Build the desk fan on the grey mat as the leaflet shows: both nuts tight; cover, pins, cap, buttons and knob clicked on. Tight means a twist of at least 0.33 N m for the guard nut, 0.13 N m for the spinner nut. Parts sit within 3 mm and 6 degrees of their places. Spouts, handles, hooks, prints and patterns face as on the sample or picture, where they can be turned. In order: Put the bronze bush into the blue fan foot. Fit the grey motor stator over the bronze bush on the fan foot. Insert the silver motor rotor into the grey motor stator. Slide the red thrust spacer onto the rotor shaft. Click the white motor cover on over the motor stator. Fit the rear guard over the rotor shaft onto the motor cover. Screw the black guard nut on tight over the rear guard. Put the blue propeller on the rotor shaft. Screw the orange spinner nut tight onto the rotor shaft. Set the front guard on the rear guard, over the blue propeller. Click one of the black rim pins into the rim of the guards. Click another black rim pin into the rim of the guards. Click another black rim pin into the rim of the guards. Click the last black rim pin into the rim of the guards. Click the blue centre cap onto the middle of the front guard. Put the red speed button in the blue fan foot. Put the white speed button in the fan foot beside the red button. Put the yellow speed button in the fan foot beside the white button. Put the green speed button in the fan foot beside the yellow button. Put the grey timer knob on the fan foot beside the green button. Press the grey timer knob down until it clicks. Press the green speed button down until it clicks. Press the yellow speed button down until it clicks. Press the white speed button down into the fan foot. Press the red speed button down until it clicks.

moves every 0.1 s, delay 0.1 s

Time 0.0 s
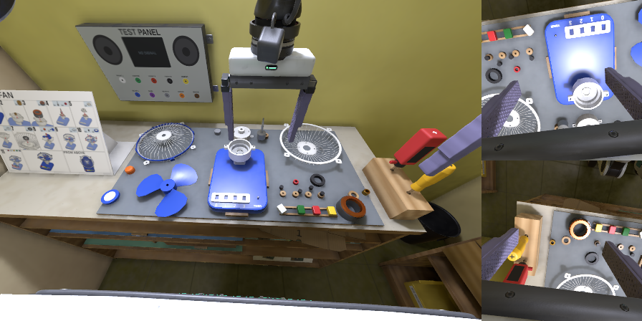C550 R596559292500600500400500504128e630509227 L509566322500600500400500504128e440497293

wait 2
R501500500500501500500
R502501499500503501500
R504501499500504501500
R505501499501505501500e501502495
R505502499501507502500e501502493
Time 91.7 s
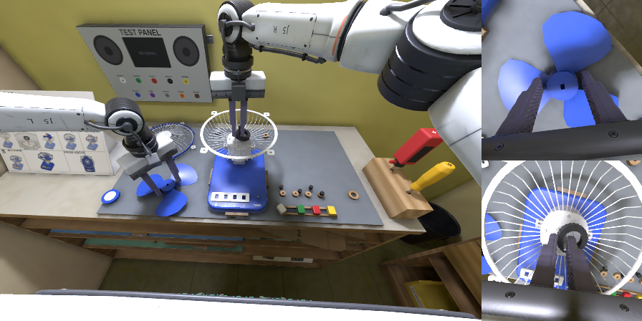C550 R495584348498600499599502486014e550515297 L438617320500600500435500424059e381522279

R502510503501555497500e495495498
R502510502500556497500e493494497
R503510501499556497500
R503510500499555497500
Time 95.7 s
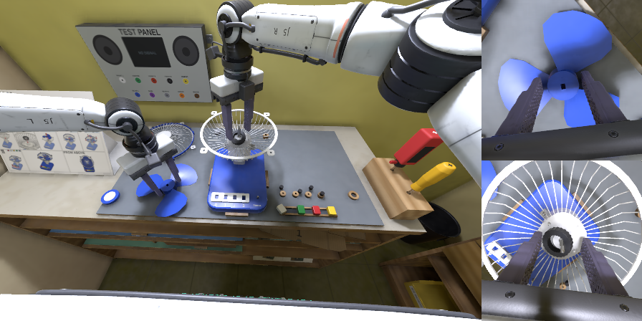C550 R495585348500600500564500577059e551518298 L438617320500600500435500424059e382522279

R500500500500447500500
R500500500500447500500
R500500500500446500500
R500500500500446500500
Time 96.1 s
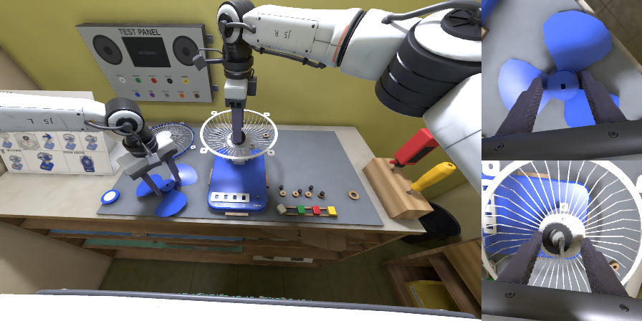C550 R495585348500600500488500599059e551520298 L438617320500600500435500424059e381522279

R500500500500447500500
R500500500500447499500
R500500500500446499500
R500501500500446500500
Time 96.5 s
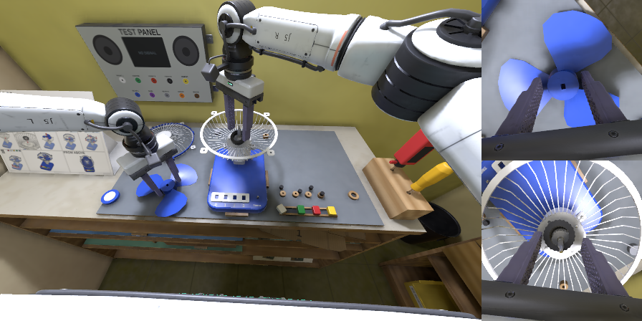C550 R495585348500600500419500558059e551521298 L438617320500600500435500424059e382522279

R500501500500446500500
R500500500500447500500e499499500
R499500500500448500500
R500499500500455500500
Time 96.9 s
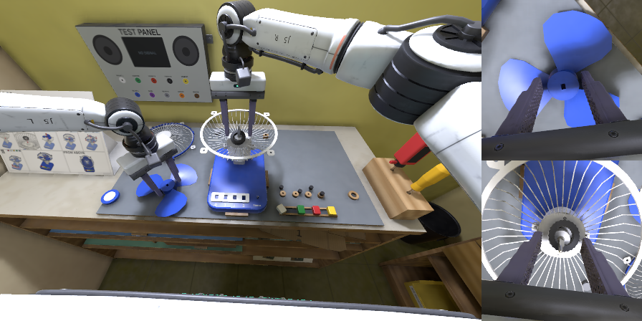C550 R495585348500600500402500481059e552522299 L438617320500600500435500424059e382522279

R501500500500466499500
R501500500500481500500
R499500500500494500500
hold
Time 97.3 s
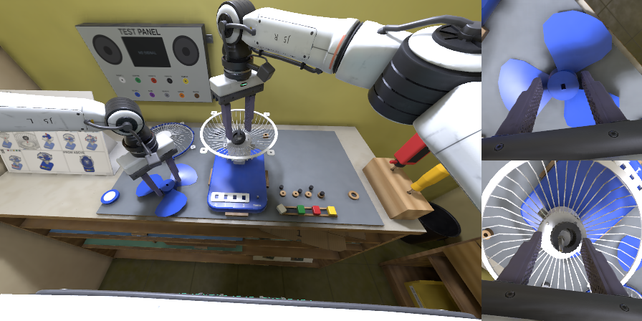C550 R495585348500600500419500442059e552522299 L438617320500600500435500424059e382522279

R500500500
R500500499500500500460
R500500500500500500460
R500500500500500500460
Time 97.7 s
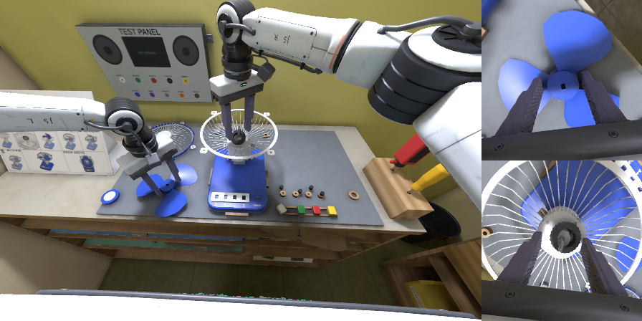C550 R495585348500600500419500442059e551522299 L438617320500600500435500424059e381522279

hold
R500500500500500500460
R498500499500500501478
hold
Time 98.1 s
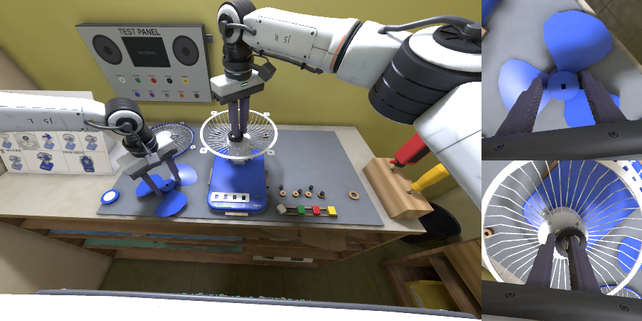C550 R496585349500600500419501442020e552522299 L438617320500600500435500424059e381522279

hold
hold
hold
hold
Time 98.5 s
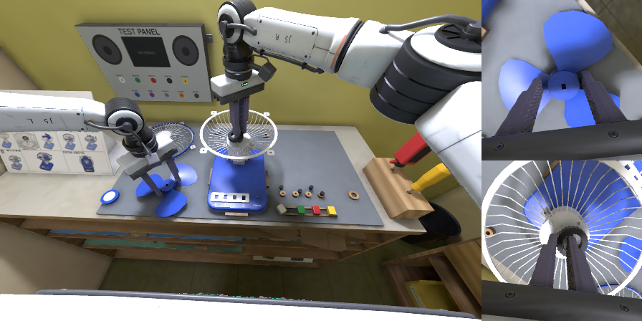C550 R496584349501600501418501442014e552522298 L438617320500600500435500424059e381522279

hold
hold
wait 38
R497502496
R497504496498502501500
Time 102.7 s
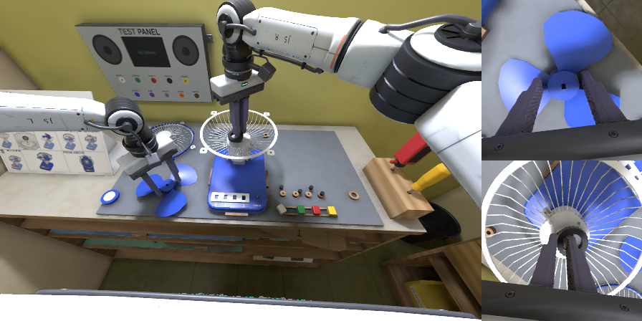C550 R496585349501600502418502442014e552522298 L438617320500600500435500424059e381522279

R496504496498516501500
R496504496499531501500
R496504496499543502500
R496504497499550502500
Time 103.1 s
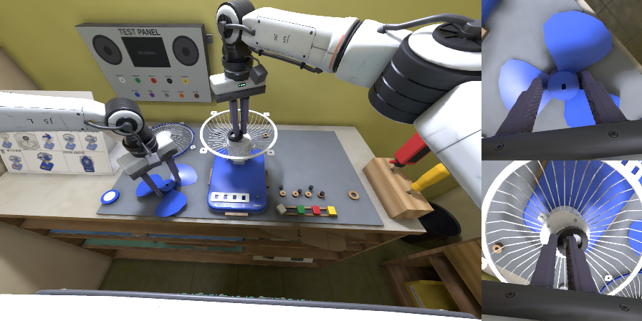C550 R496585349502600501402502481014e551522299 L438617320500600500435500424059e381522279

R495504497499553502500
R494504498500554502500
R494504499500554502500
R494504499501554502500
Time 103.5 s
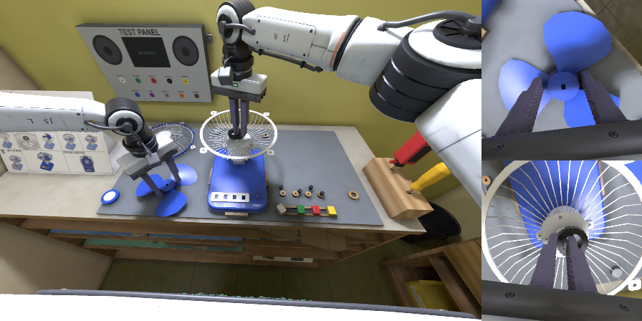C550 R497585349502600499419502558014e550521299 L438617320500600500435500424059e381522279

R494504500501554502500
R494504501501554502500e501495499
R494504502502554501500
R495504503502554501500
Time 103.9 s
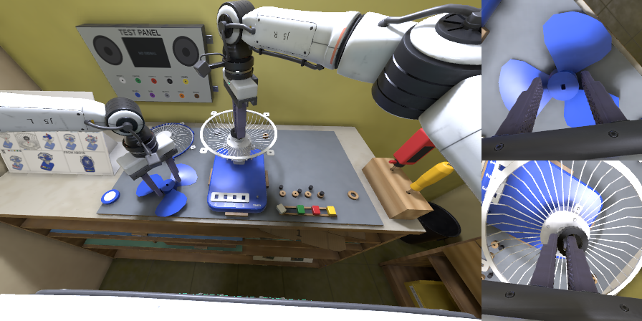C550 R496585348502600499487502599014e550519298 L438617320500600500435500424059e381522279

R496504504502555501500
R497504504502555501500
R498504504502554501500
R499504504502554500500
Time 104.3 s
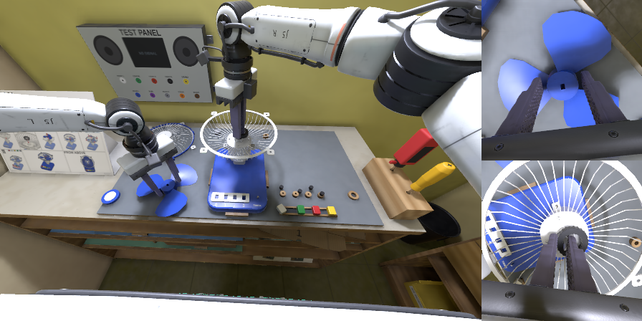C550 R495585348500600498564501577014e550518298 L438617320500600500435500424059e381522279

R500504504502555500500
R501504504502555499500
R502504503501555499500
R502504503501554499500e498493498
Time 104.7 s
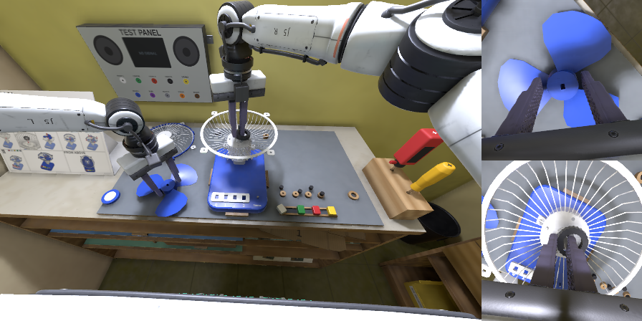C550 R495585348499600499600501505014e550516297 L438617320500600500435500424059e382522279

R502504502501554499500
R502504501500555498500
R503504500499555499500
R503504499499554499500
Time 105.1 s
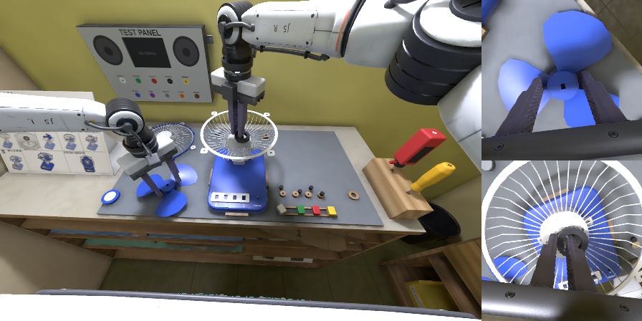C550 R495585349499600501572501430014e550513296 L438617320500600500435500424059e382522279

R502504499499554499500
R502504498498555499500
R501504498498555499500
R501504497498553500500
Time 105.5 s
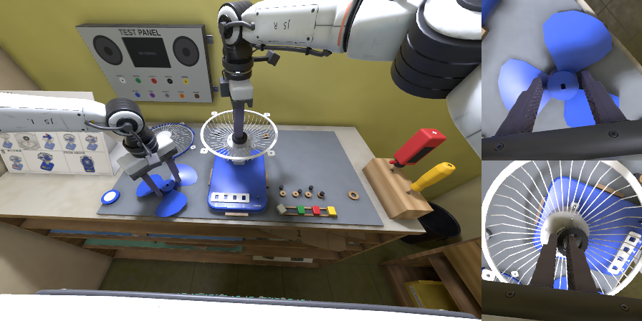C550 R495585349500600502497502400014e549511295 L438617320500600500435500424059e382522279

R500504496498545500500
R499504496498534500500
R498504496498519500500
R498504496498507501500
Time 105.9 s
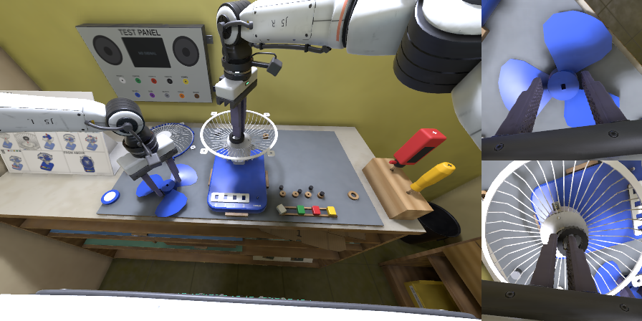C550 R496585349501600502449502414014e547510294 L438617320500600500435500424059e382522279

hold
hold
hold
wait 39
R499502498498500501540
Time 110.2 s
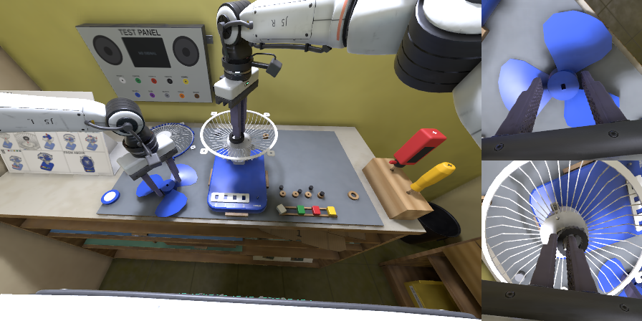C550 R496585349501600502447502415014e547510294 L438617320500600500435500424059e381522279

R500500499498500501540
R500499499498500501540
R500499499499500500540
R500499499499500500540
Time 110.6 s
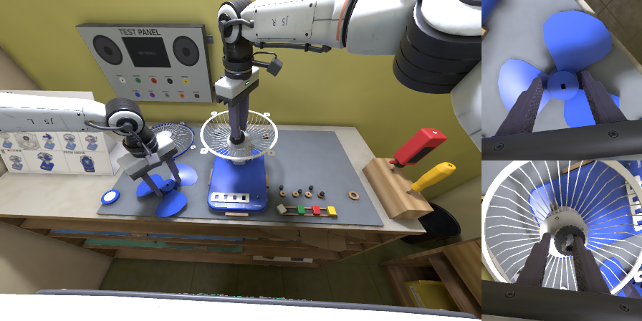C550 R496585349500600501448501415054e547510295 L438617320500600500435500424059e382522279

R499499499499500500528
R499499498
R499499498500497500500
R500499499500485500500
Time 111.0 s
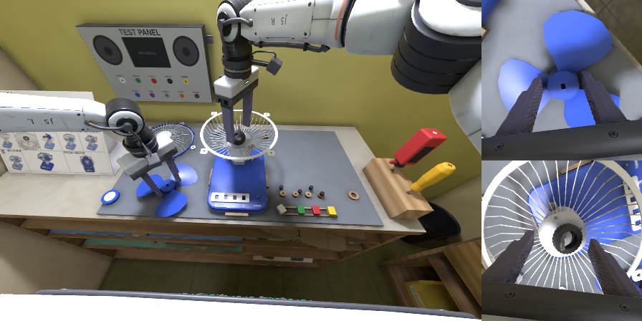C550 R495584348500600500449500414082e547510295 L438617320500600500435500424059e382522279

R500500500500471500500e501501500
R500500500500460500500
R500500500500453500500
R501500500500450500500
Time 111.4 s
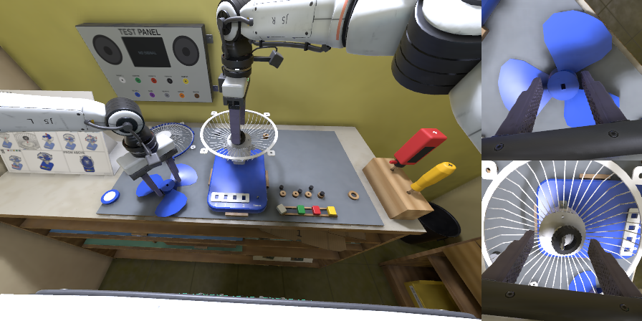C550 R496584348500600500504500400082e548511295 L438617320500600500435500424059e382522279

R500500500500450500500
R500501500500450500500
R500500500500450500500
R500500500500449500500
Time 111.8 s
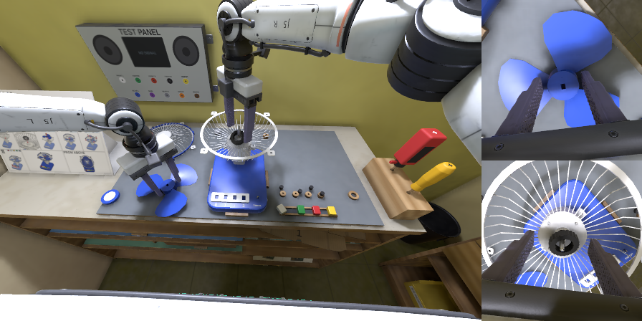C550 R496584348500600500572500431082e550513296 L438617320500600500435500424059e382522279

R500500501500449500500
R500500501500450500500
R500500500500450500500
R500501500500450500500
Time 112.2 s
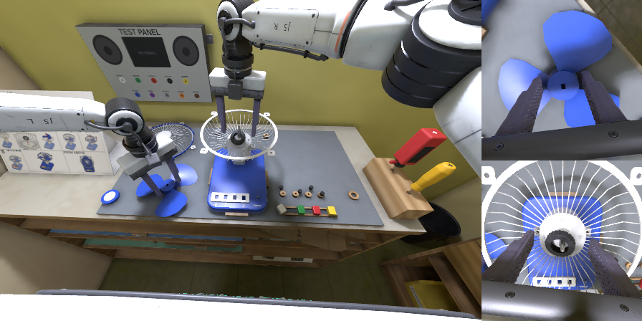C550 R496584348500600500600500502082e550516297 L438617320500600500435500424059e382522279

R500500500500450500500
R500500500500450500500e501500500
R500500500500450500500
R499500500500450500500
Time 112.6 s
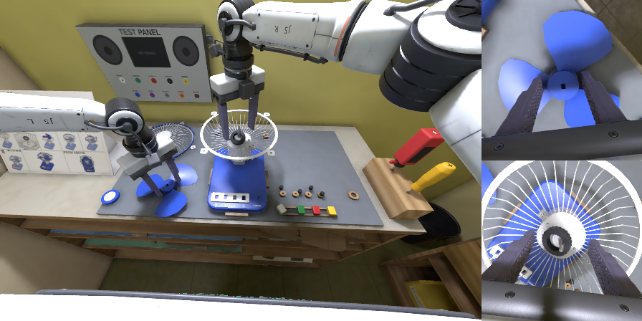C550 R496584348500600500571500571082e551517297 L438617320500600500435500424059e382522279

R500501500500450500500
R500500500500450500500
R500500500500449500500
R500500500500449500500
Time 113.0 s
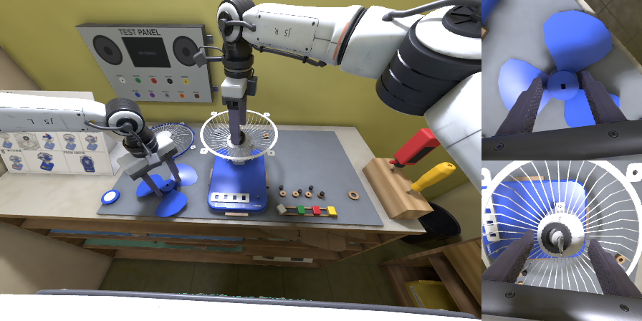C550 R495584348500600500501500600082e551519298 L438617320500600500435500424059e382522279

R500500500500450500500
R500500499500450500500
R501500500500451500500
R500500500500459500500
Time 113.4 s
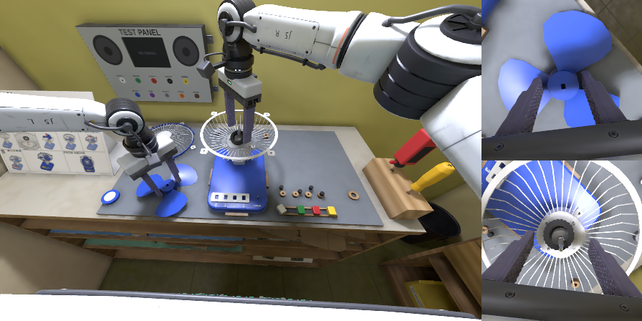C550 R496584348500600500432500573082e552520298 L438617320500600500435500424059e382522279

R500500500500469499500
R500500500500482499500
R500500500500494500500
hold
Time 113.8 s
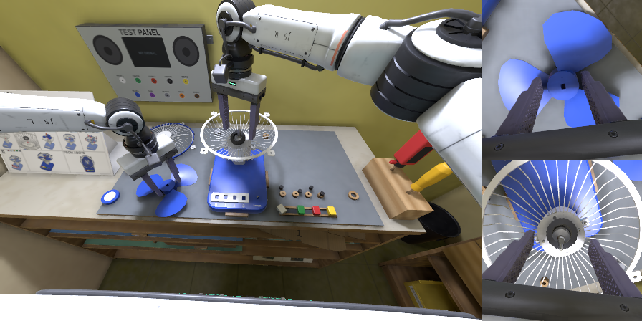C550 R496584348500600500413500549082e552521298 L438617320500600500435500424059e382522279

hold
R499502500501500499484
R499503499503500498500
R499502499505500497500
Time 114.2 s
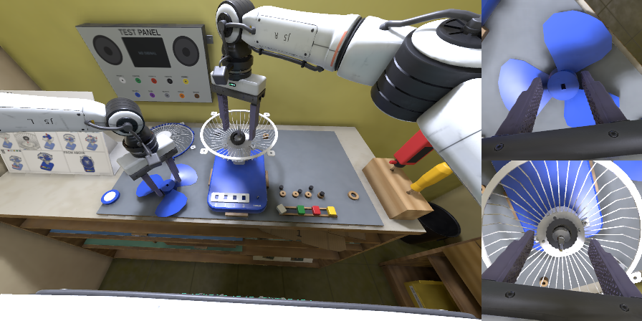C550 R495585348502600502413500549078e552521298 L438617320500600500435500424059e382522279

R500501499506500497500
R500501499506500497500
R500501499506500496500
R500501499506500496500
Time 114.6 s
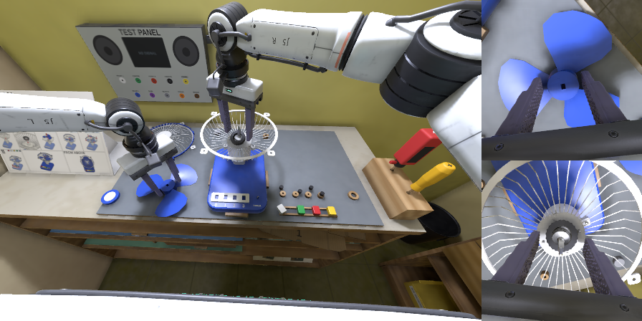C550 R495585348507599512413500549066e553519298 L438617320500600500435500424059e381522279

R499501499506500496500
R499501499506500496500
R499501499506500496500
R500501499506500496500e498492497
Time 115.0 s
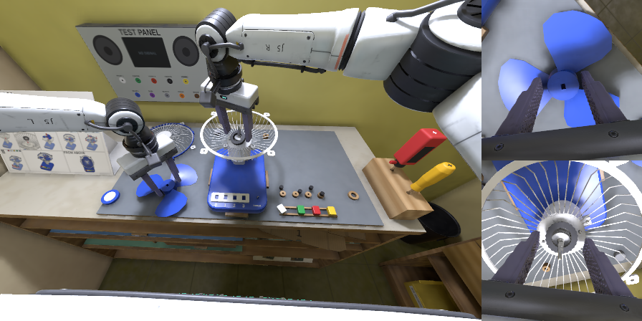C550 R495586347513597521413501549066e552516297 L438617320500600500435500424059e382522279

R500501499506500497500
R499500499506500497500
R500501499506500496500
R500501499505500496500
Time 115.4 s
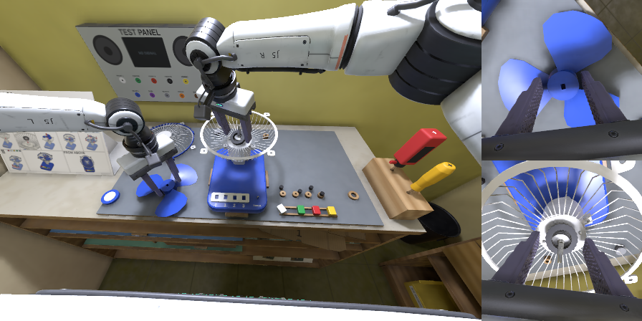C550 R495586347518594530413501549066e551514296 L438617320500600500435500424059e382522279

R499501499504500497500
R499502499503500498500
R500504499502500499500
hold
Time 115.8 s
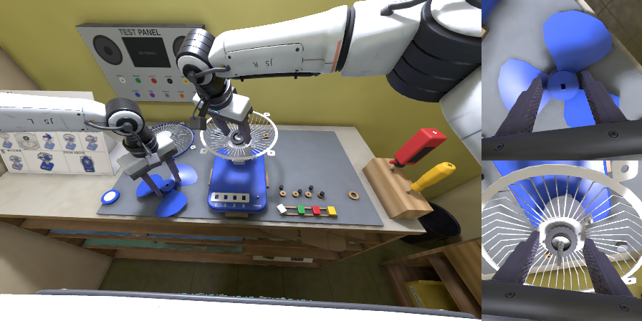C550 R495587346521591535413501549066e550513296 L438617320500600500435500424059e382522279

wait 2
R500500500500500500460
R500500500500500500460
R500500500500500500460
hold
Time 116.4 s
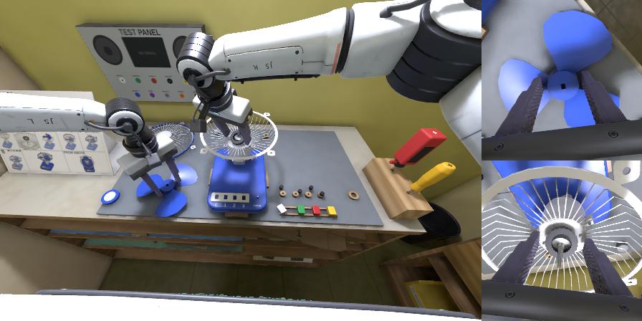C550 R495587346521591535413501549062e550513296 L438617320500600500435500424059e382522279

R500500500500500500460
R500500500500500500490
R500500500500500500490
R500499500497500502490
R500498500494500504500
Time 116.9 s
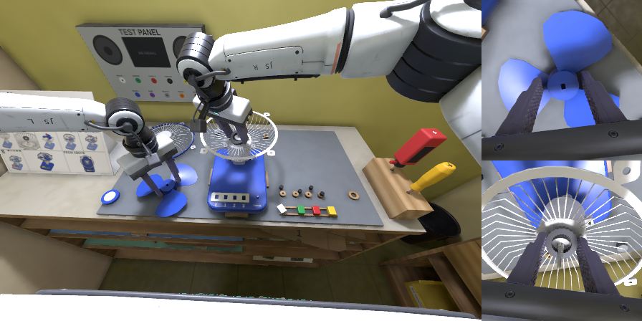C550 R495587346521592534413501549046e550513296 L438617320500600500435500424059e382522279

R501497501490500507500
R501497501486500508500
R501498501485500509500
R501499502485500509500
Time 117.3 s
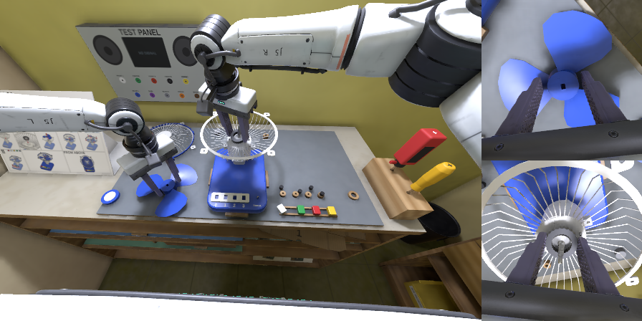C550 R495586347511598518413501549046e553517298 L438617320500600500435500424059e381522279

R501499502487500508500
R501499502491500506500
R501499502495500503500
hold
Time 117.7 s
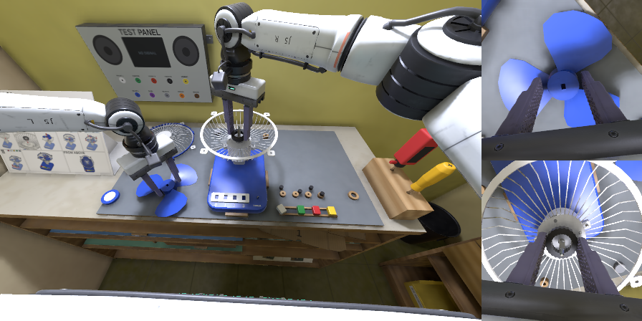C550 R496585348500600500413500549046e552521298 L438617320500600500435500424059e382522279

R501500501
hold
hold
R500500500
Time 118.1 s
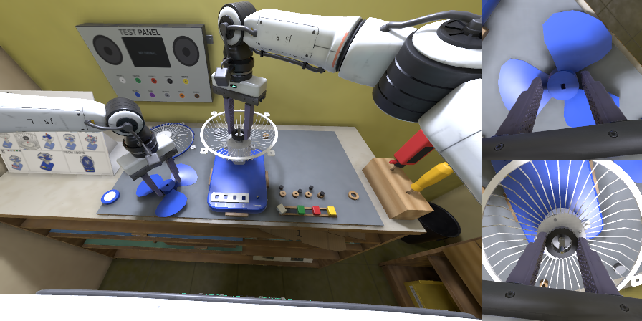C550 R496585348500600500413500549046e552521298 L438617320500600500435500424059e382522279

R500501500
R500503500
R500505500
R500506500
R500506500
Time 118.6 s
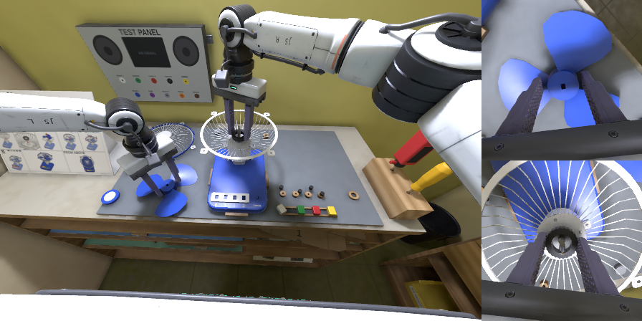C550 R496587348500600500413500549046e552522299 L438617320500600500435500424059e382522279

hold
hold
R500503500
R500503500500503500500
